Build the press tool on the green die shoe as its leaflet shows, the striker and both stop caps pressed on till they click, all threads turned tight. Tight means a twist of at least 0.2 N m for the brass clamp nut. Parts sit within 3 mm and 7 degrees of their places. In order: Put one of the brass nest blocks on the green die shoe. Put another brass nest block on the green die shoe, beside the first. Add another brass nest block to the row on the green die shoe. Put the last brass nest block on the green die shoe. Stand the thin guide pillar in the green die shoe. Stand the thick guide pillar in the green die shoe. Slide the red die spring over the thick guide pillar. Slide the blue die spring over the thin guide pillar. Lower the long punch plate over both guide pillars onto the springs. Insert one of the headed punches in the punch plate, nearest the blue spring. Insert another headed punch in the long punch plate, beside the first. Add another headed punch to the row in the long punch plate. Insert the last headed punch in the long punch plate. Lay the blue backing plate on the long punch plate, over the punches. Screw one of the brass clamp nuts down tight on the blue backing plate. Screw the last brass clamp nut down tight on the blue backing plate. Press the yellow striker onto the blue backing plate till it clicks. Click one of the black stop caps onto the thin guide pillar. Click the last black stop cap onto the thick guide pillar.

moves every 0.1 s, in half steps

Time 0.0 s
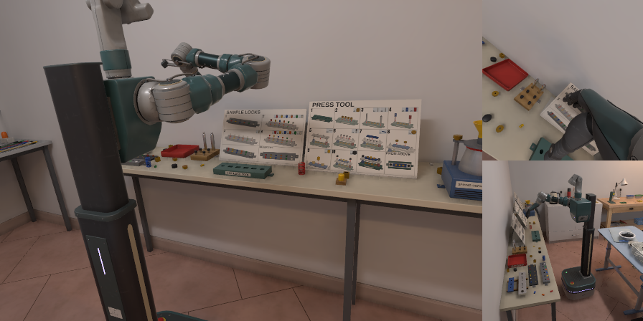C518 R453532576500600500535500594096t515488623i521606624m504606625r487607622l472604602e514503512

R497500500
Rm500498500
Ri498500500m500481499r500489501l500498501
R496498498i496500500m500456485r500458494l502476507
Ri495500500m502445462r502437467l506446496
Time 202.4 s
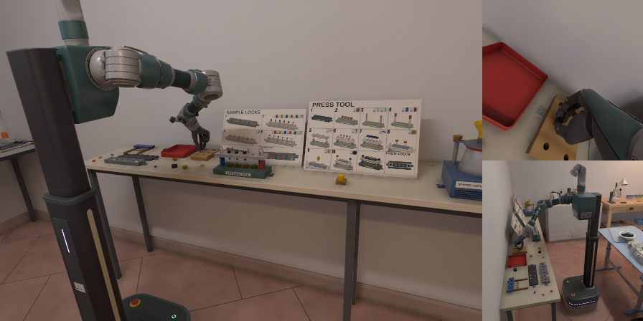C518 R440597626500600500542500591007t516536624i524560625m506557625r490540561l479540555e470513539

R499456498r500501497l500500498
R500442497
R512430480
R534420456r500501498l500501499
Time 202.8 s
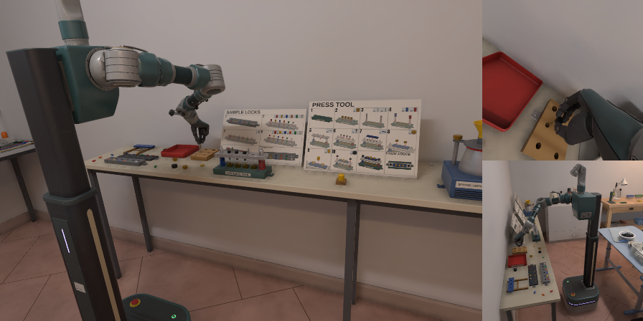C518 R441587625500600500542500591007t516536624i524560625m506556625r490541558l479540553e474507537

R556422431
R570432415
R577446404r499501499l500501499
R581456399
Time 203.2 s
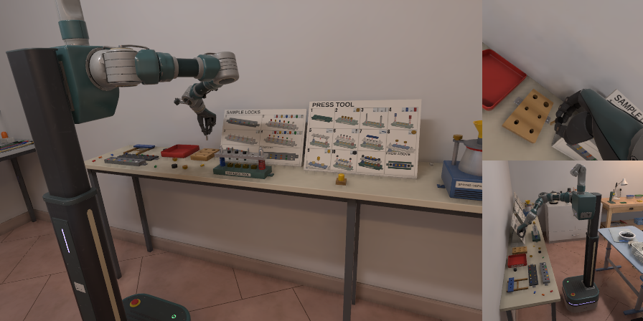C518 R455573609500600500542499591007t516536624i524560625m506556624r490542557l479541552e489498520

R583464398
R583470398
R584476396e537480372
R583480395e528482369
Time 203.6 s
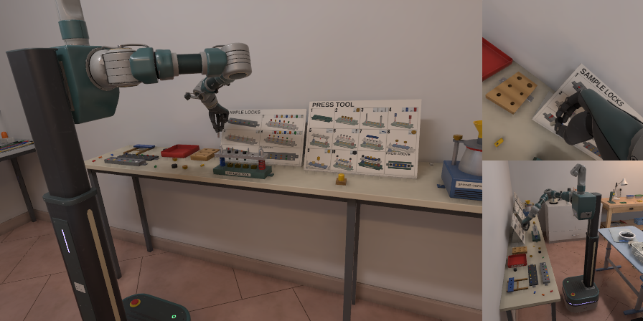C518 R472567589501600500542499591007t516536624i524560625m506556624r490542556l478542551e499493495

R583484395
R584490394498502501500
R586494395
R584500396
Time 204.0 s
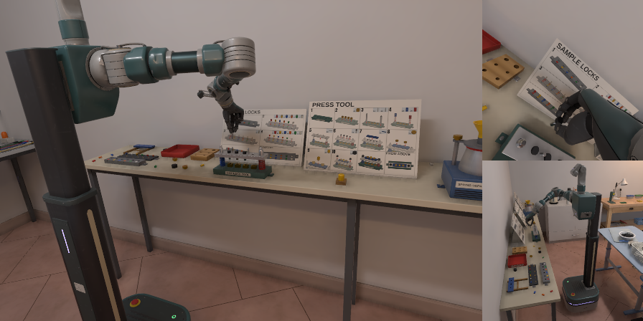C518 R490564567500600500543500590007t516536624i524560625m506556624r490542556l478542551e500492468

R579506400
R573514408
R559524426
R541536448
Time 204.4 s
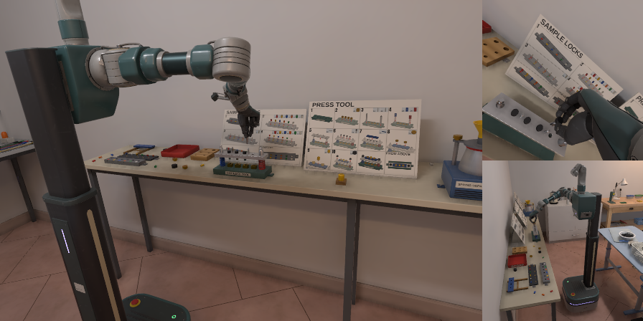C518 R505567549500600500543500590007t516536624i524560625m506556624r490542556l478542551e496494448

R522540470
R509534485t500510497i499492498r500501499
R499522496
hold
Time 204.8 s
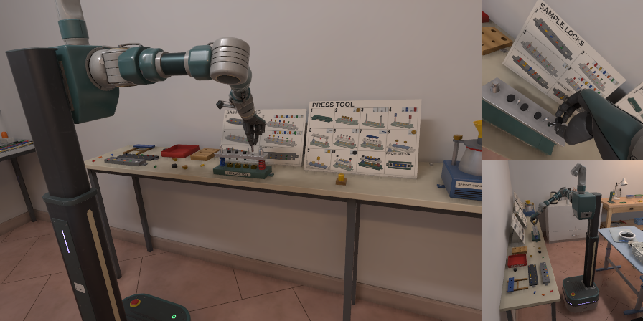C518 R508574546500600500543500590007t515536624i524559625m506556624r490543556l478542551e495494447

hold
hold
R497500500
R497500500506500501500
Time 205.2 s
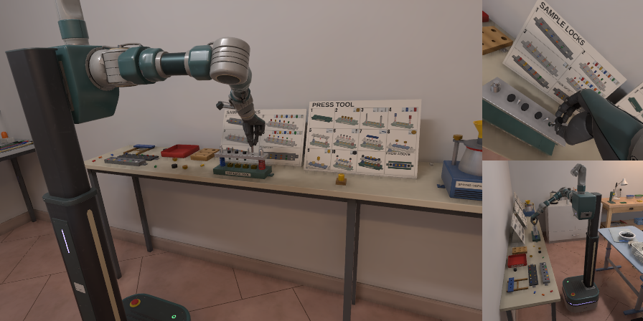C518 R508574546500600500543500590007t515535624i524559625m506556624r490543556l478542551e495494447

R497504500
R496506498
R496508501
R496506501
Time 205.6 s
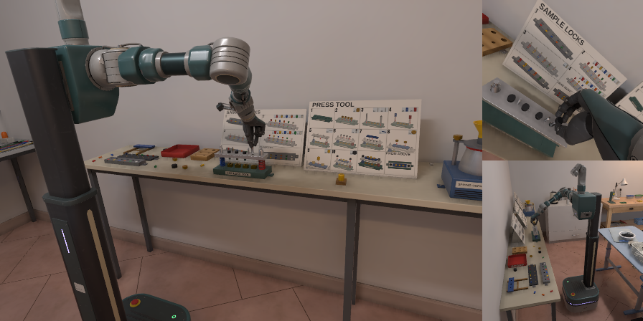C518 R508576546499600503543498590007t515535624i524559625m506556624r490543556l478542551e495494447

R497506500
R499506498
R499508498
R496510498
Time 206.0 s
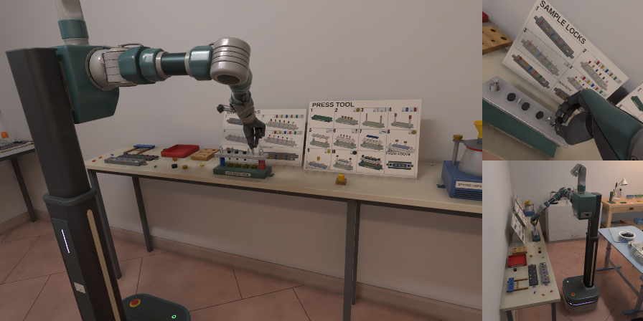C518 R508577546499600502543498590007t515535624i524559625m506556624r490543556l478542551e495494447

R494510499
R497510500
R497510500t502511497i498492497m500496499
R497510500
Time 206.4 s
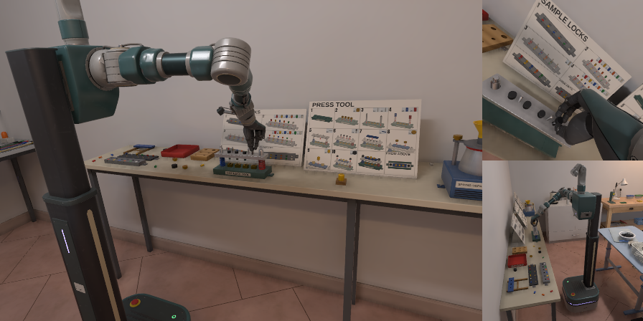C518 R508580546499600502543498590007t515535624i524559625m506556625r490543556l478542551e496495448

R497510500
R497510500
R496510498
R496510498
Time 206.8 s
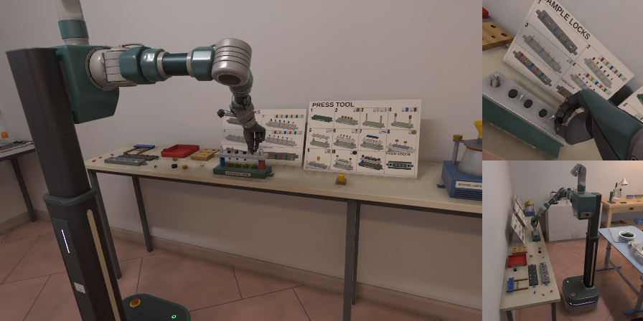C518 R508582546499600502543498590007t515535624i524559625m506556625r490543556l478542551e496495449

R496510498
R497506500
R497502500
hold
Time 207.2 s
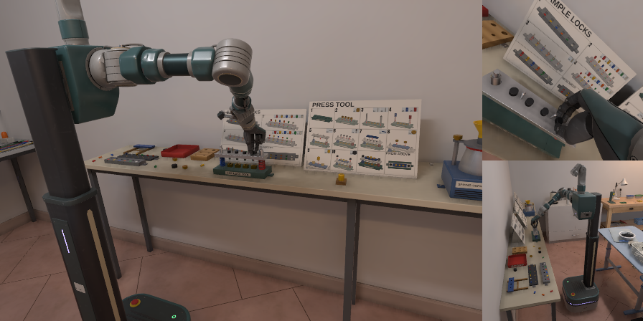C518 R508584546499600502543498590007t515535624i524559625m506556625r490543556l478542551e496495450

hold
Rt501507498i499495498m500498499
Rt500501500i500499500m500499500
Rt500499500i500501500m500501500
Rt500498500i500501500m500502500
Rt500498500i500502500m500502500
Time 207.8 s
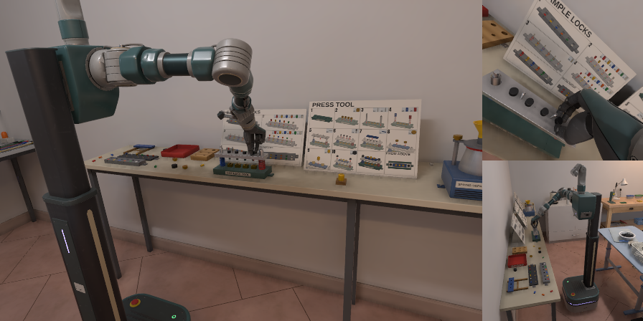C518 R508584546499600502543498590010t515534624i524560625m506557625r490543556l478542551e496495450

Rt500497500i500502500m500503500
Rt500492500i500508500m500510500r500498502l500499502
Rt500485500i500512500m500514500r500499504l500499503
Rt500478499i500516500m500517500r500497505l501497504
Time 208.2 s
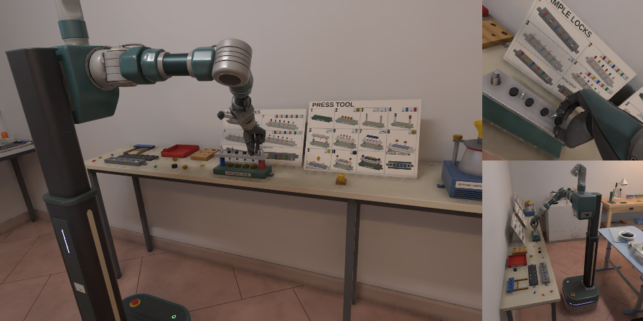C518 R508584546499600502543498590026t515526624i524568625m506567625r490541558l478541553e496495450

Rt500476498i500514500m500515500r500499506l501499505
Rt500489500
Rt500500501r500501503l500500503
Rr500500502
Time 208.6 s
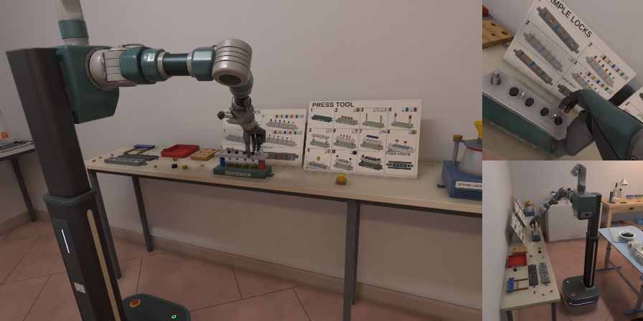C518 R508584546499600502543498590059t515508624i524582625m506581625r490540564l479539558e496495450

Rr500500502l500500502
R497490500t500502500r500500502
R497474500
R494452502500506500500
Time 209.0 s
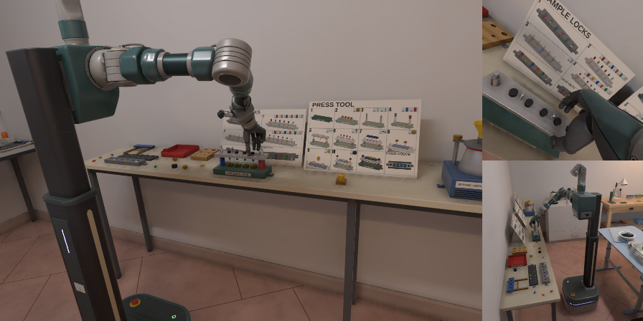C518 R508582546499600502543498590055t515512625i524582625m506582625r490540566l478539559e496495449

R485430509500520500500
R472418522499534498500
R460418536497542500500
R452432543497544500500
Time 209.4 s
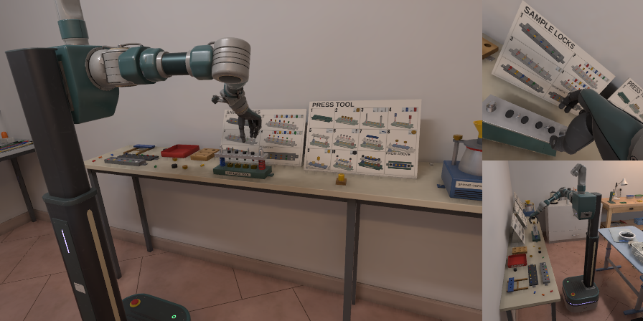C518 R504567549500600502560499580055t515512625i524582625m506582625r490541566l478539560e496494450

R452450543497540500500
R459466535499530498500
R470478526499518498500
R479488516
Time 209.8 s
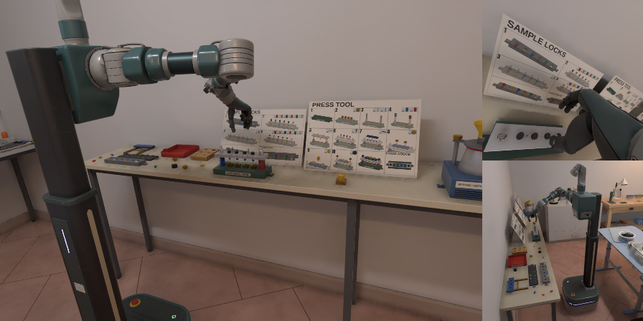C518 R496559557501600501576499565055t515512625i524582625m506582625r490541566l478539560e499493461

R489496506498502501500
R494498499
Re501486504
Re501486504
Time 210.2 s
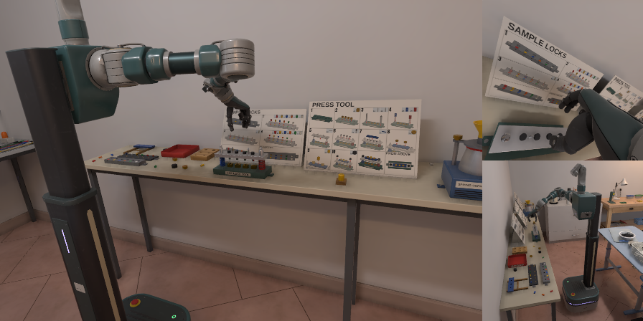C518 R495559557500600500577500564055t515512625i524582625m506582625r490541566l478539560e500493463

Re501488504
Re501488504
hold
Re500494503
Re500492503 B501501504
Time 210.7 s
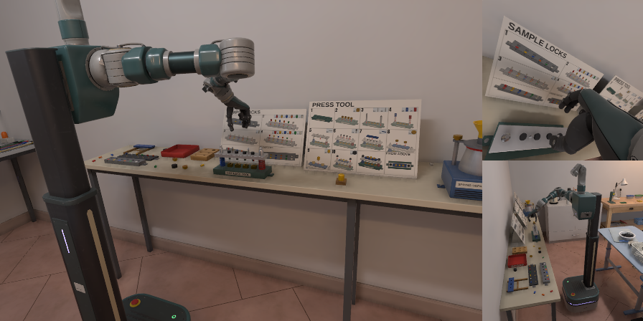C518 R495559558500600500577500564055t515512625i524582625m506582625r490541566l478539560e500493463

Re500492503 B504504513
Re500494503 B507508525
Re500494503 B511512537
Re500496500 B513515548
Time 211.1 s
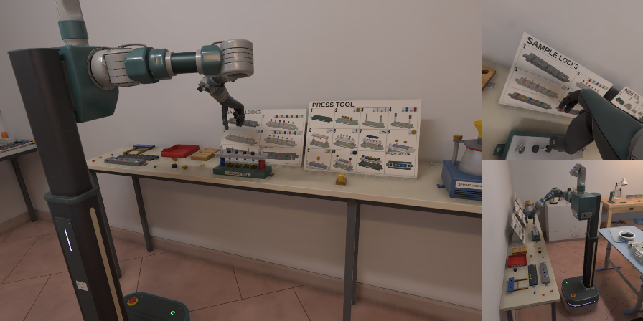C518 R487559571500600500571500570055t515512625i524582625m506582625r490541566l478539560e499492474

Re500494500 B516519558
Re500492500 B518521566
Re500494500 B520524573
Re500494500 B521525579
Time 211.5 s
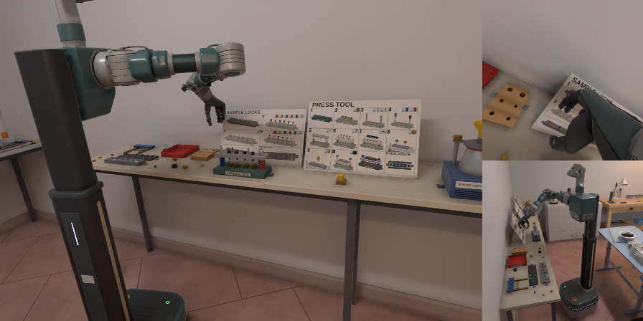C518 R463559601500600500557500582055t515512625i524582625m506582625r490541566l478539560e493492507

Re500494500 B522527583
Re500494500 B523528585
Re500494500 B523528585
Re500496500 B522528584
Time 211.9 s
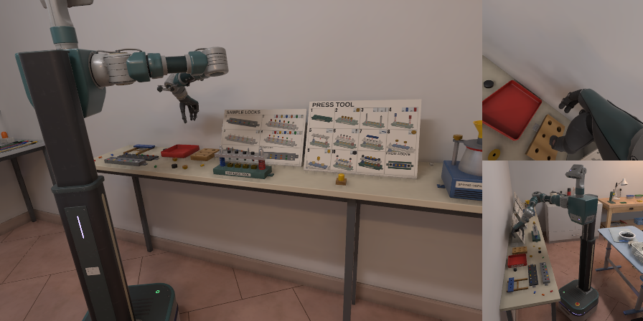C518 R424559632500600500536500593055t515512625i524582625m506582625r490541566l478539560e477492547

B521526582
B520525578
Re500494503 B519523571
Re500496503 B518521563
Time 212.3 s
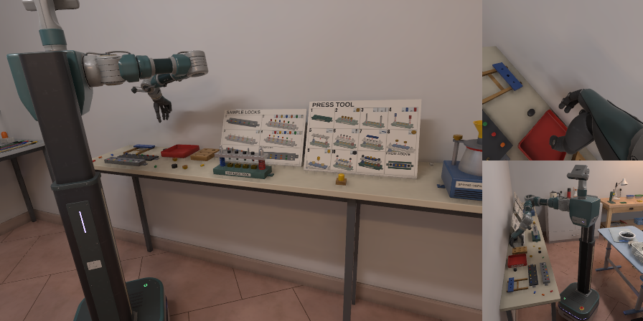C518 R390559649500600500517500598055t515512625i524582625m506582625r490541566l478539560e454492580

B515517555
Re501496502 B512514546
B509510534
B507507522
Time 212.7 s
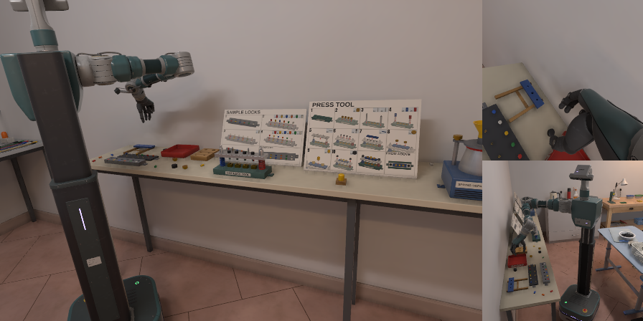C518 R362559658500600500503500600055t515512625i524582625m506582625r490541566l478539560e436492597

B503503511
hold
hold
hold
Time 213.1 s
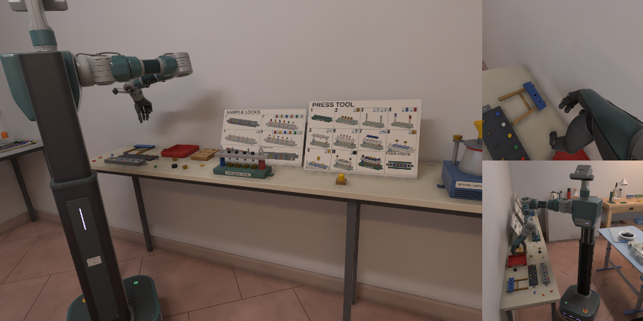C518 R360559658500600500502500600055t515512625i524582625m506582625r490541566l478539560e434492599

hold
hold
R490504510500504500500
R482512526500510500500
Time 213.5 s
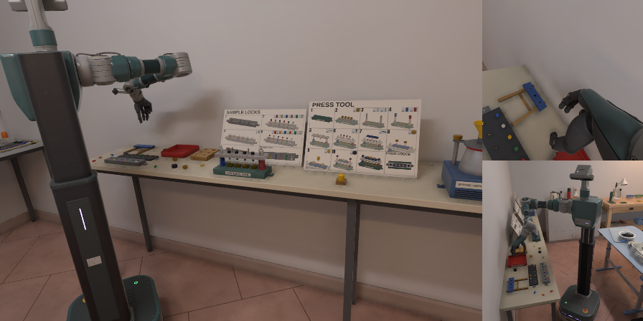C518 R359560660500600500504500600055t515512625i524582625m506582625r490541566l478539560e433492600

R470524549500516500500
R460536566502522499500
R453550580502528499500
R451562584502532499500
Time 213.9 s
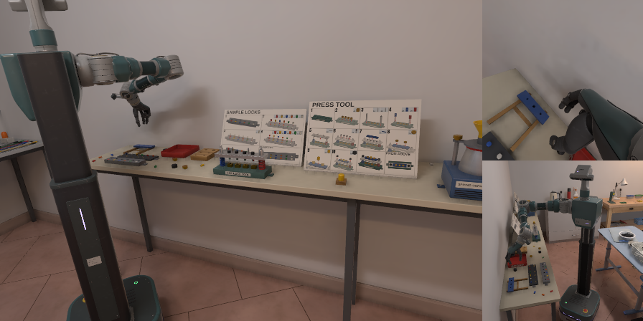C518 R351568674500600499520501598055t515512625i524582625m506582625r490541566l478539560e420494613

R452574578503534500500
R457582569503532500500e401536552
R468584553503526500500
R478580537503518500500
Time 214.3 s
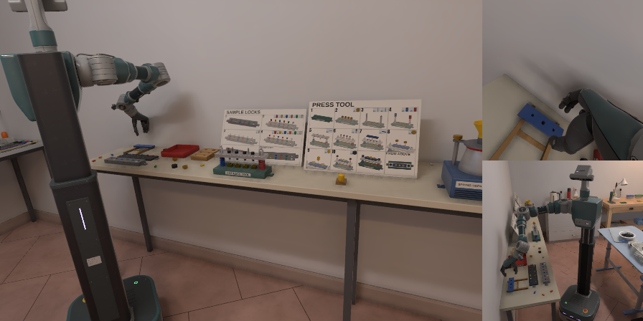C518 R343585688500600499540500592055t515512625i524582625m506582625r490541566l478539560e400501624

R489572519503510500500
R495560506502506499500
R498544501
R497528500
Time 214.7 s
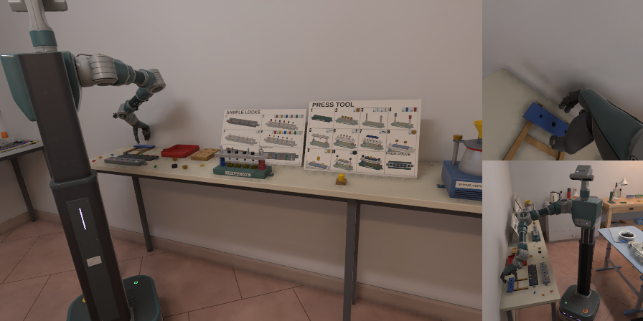C518 R342596690501600500543500590055t515512625i524582625m506582625r490541566l478539560e392508625

R500512497
hold
R500498497
hold
hold
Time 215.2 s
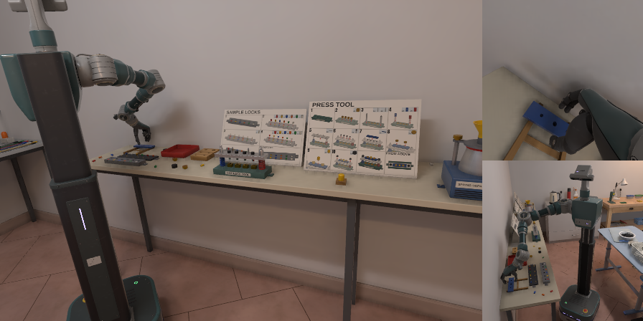C518 R342597690501600500543500590055t515512625i524582625m506582625r490541566l478539560e392509625

R498506497t500505500i499495500m500495500
R500514497
R500522497501498502500i500495500m500495500
R502524496t500504500i500495500m500495500
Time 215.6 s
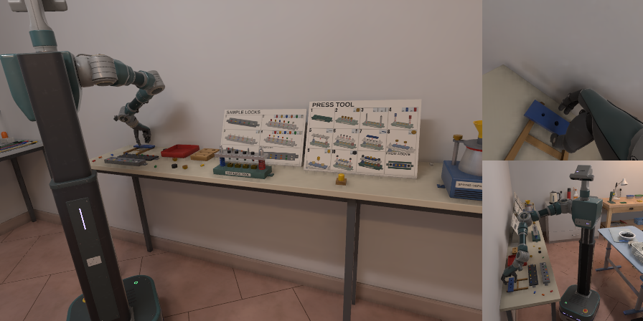C518 R342600690500600500543500590046t515516625i523577625m506577625r490541566l478539560e391510625

R500520497t500504500i500495500m500495500
R500512497500500500500t500504500i500495500m500495500
R500506497t500504500i500495500m500495500
Rt499504500i500495500m500495500
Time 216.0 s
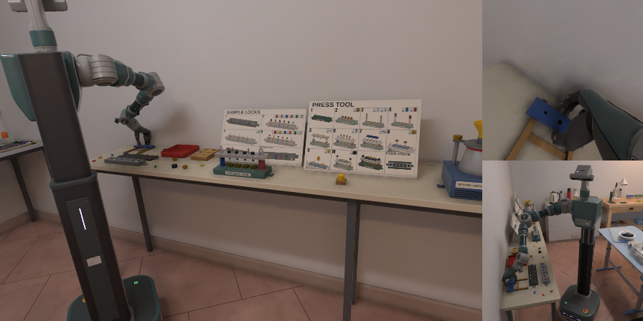C518 R342603690500600500542500591037t516520625i524572625m506572625r490541566l478539560e391512625

Rt499501500i500500499m500501500
Rt501512497i499494498m500495498r500500499l501500499
Rt502525493i499488497m500489496r500500497l501500497
Rt503534488i498483496m499483494
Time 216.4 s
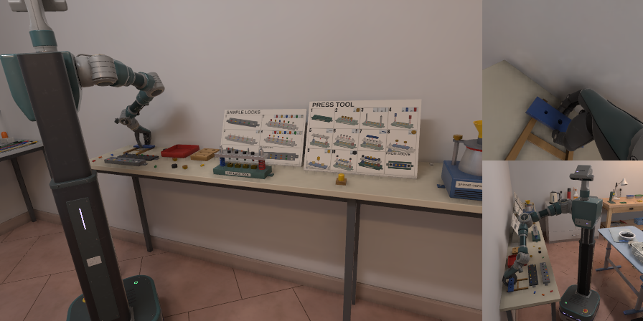C518 R342603689500600500542500591033t515523624i524570625m506571625r490540564l479539558e390512625

Rt503532489i498483496r500500497
Rt503532489i498482496m499483494r500500497l500500498
Ri498482495l500500498
Rt503533488r500500497l500500498
Ri498483495r500500497l501501498
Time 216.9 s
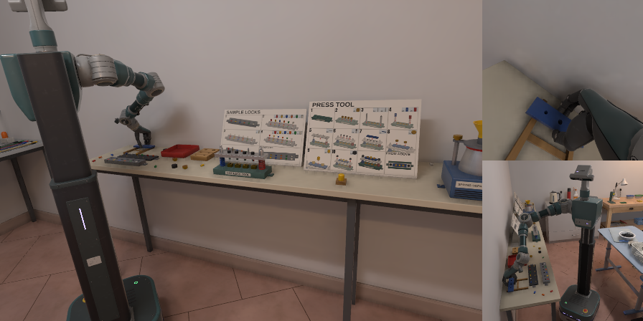C518 R342603690500600500542500591032t515523624i523570625m506570625r490540561l479540555e390512625

hold
Rr500501497l500501498
hold
hold
Rr500501499l500501499
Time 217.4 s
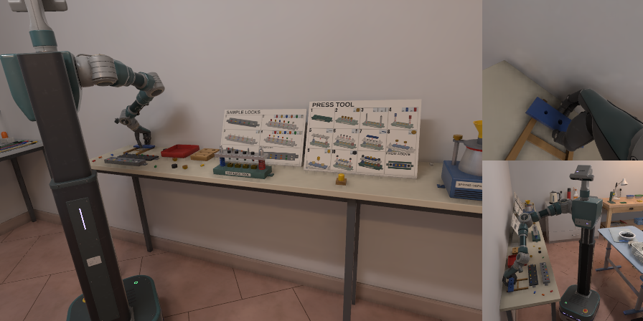C518 R342603690500600500542500591032t515523624i523570625m506570625r490542557l478541552e391512625

hold
hold
R500480497r499501499l500500499
R499456493500496500500
R493422485500486500500
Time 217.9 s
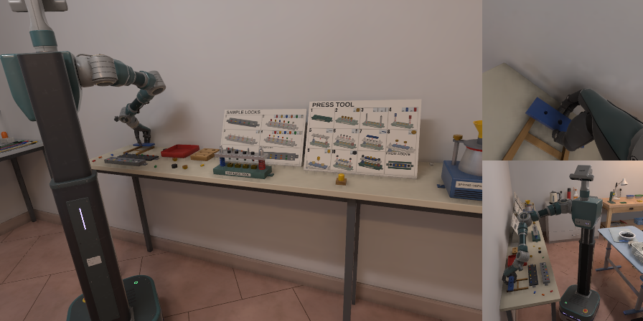C518 R342599689500600500541500591032t515523624i523570625m506570625r490542556l478542551e392510625

R484396467500474500500
R471390444500462500500
R463398423500454500500
R457418412500452500500
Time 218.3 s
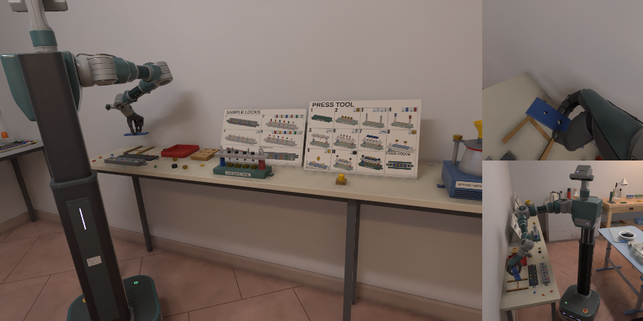C518 R337578677500600501515499599032t515523624i523570625m506570625r490542556l478542551e404500622

R458434411500456500500
R461454421497466500500
R467464435498474501500e511482494
R476478453500484500500
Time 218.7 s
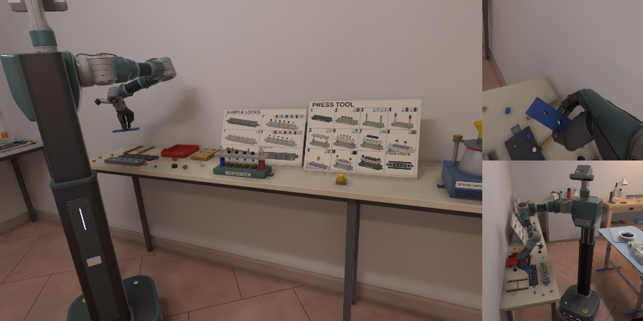C518 R331571664500600500494500600032t515523624i523570625m506570625r490542556l478542551e409495620

R484484467500492500500
R494492482
hold
hold
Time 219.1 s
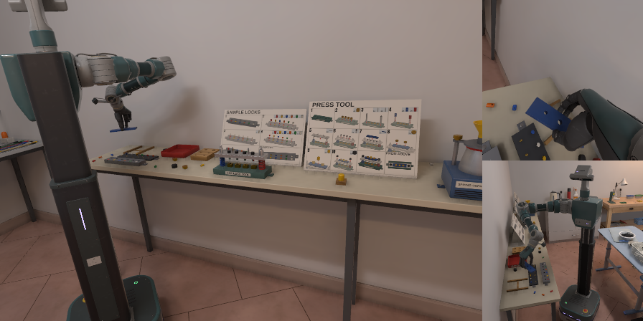C518 R329569660500600500490500600032t515523624i523570625m506570625r490542556l478542551e409494620

hold
R498496497 B499499497
B495495490
B488490479
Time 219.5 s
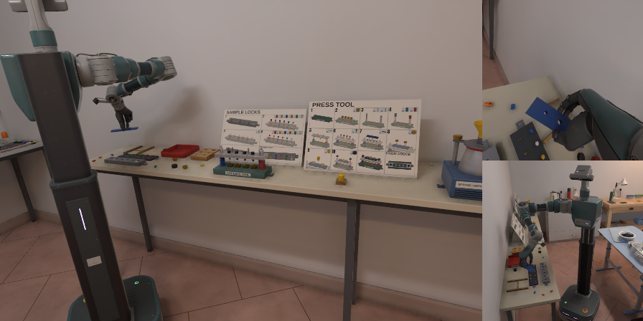C518 R332569659500600500492500600032t515523624i523570625m506570625r490542556l478542551e411494619

B481485467
B475481455
B470476445
B465473436
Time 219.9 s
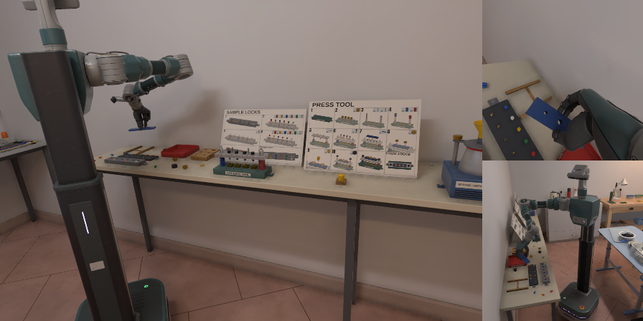C518 R363569652500600500505500600032t515523624i523570625m506570625r490542556l478542551e433494604

B461470429
B457468423
B454466419
B452465416
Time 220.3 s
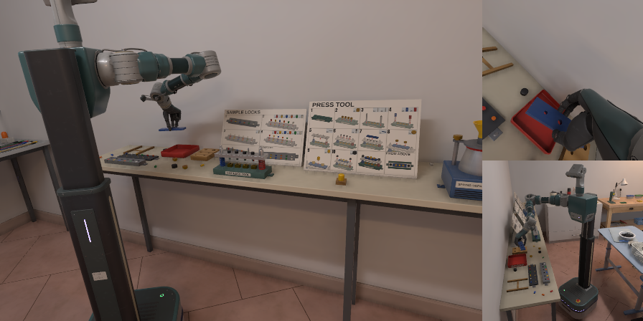C518 R411569632500600500526500596032t515523624i523570625m506570625r490542556l478542551e467494571

B452465415
B452465415
B454466417
B456467421
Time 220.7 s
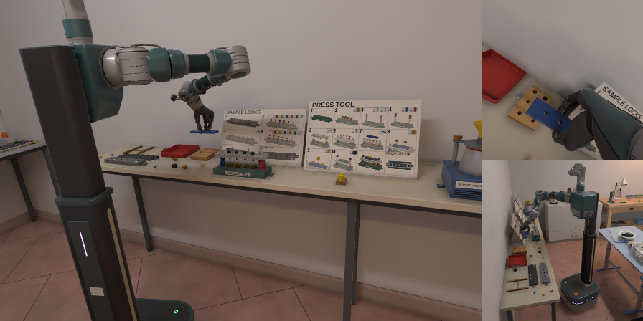C518 R456569599500600500548500587032t515523624i523570625m506570625r490542556l478542551e497494526

B459469427
B463471434
B468475442
B473479451
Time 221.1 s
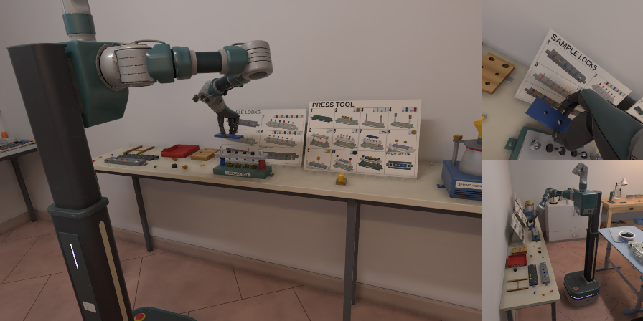C518 R485569566500600500563500577032t515523624i523570625m506570625r490542556l478542551e513494485

B479484461
B486488473
B492493485
hold
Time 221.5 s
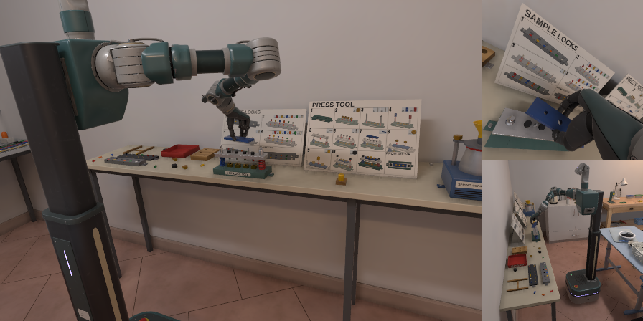C518 R494569553500600500569500573032t515523624i523570625m506570625r490542556l478542551e517494467

hold
hold
hold
hold
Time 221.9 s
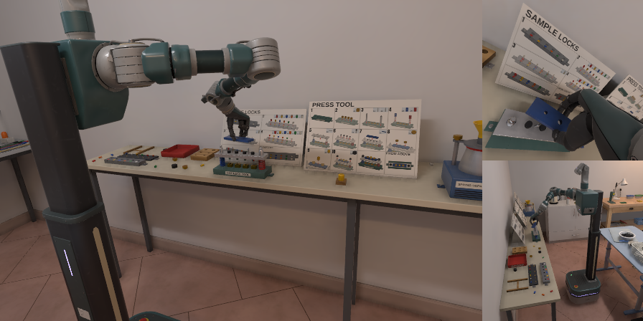C518 R494569554500600500568500573032t515523624i523570625m506570625r490542556l478542551e517494467

R501496494500492500500
R502498496500480500500
R504502495500468500500
R504506495500462500500
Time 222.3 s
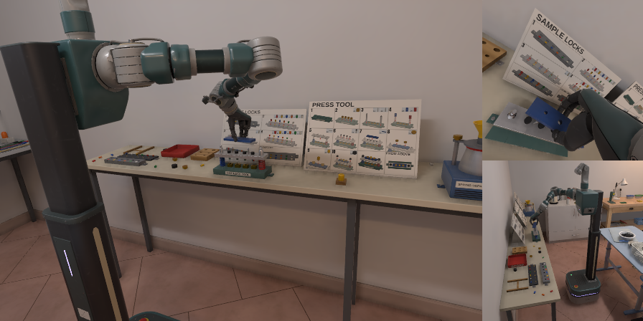C518 R495570553500600500556500583032t515523624i523570625m506570625r490542556l478542551e518494463

R502514493500466500500
R499518496500474500500
R498520497500484500500
R497516500
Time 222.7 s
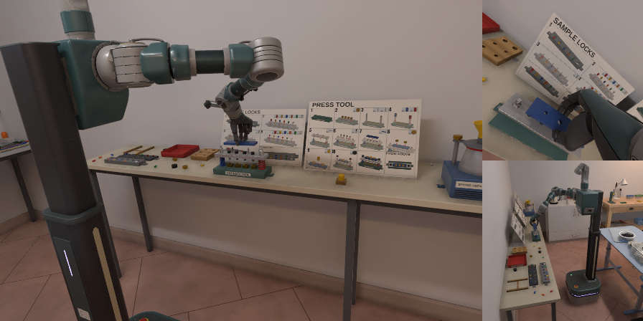C518 R496574552500600500542500591032t515523624i523570625m506570625r490542556l478542551e518495459

R497510500
hold
hold
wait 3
R496496501
